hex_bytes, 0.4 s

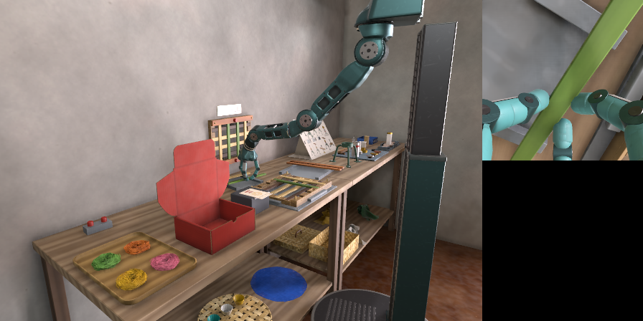R 24 444 1495, 0 100 0, 62 0 -78, 22, tips 0 -23 153, 15 9 151, -15 9 151. Base. Camera 492, -1 23 97, 100 3 0

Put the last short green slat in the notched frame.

8028067BE80481A801F3880080080080E7F48037F27F4809800800800
